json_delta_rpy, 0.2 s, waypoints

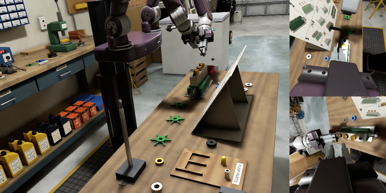R 406 -48 1085, 10 71 -70, 10 -71 -70, 26. L 419 40 1014, 11 -71 -70, -99 0 -15, 6. Base. Camera 777 -1276 1385, -45 80 -40, 89 45 -11

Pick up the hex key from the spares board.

{"right": {"position": {"x": 9.8, "y": 34.0, "z": -32.0}, "rotation": {"roll": -0.3, "pitch": 0.0, "yaw": -0.1}}, "left": {"position": {"x": 0.5, "y": 0.2, "z": 0.1}, "rotation": {"roll": 0.9, "pitch": -0.1, "yaw": 0.3}, "grip": 0.00}, "base": {"forward": 0.0, "left": 0.5, "turn_left": 0.0}}
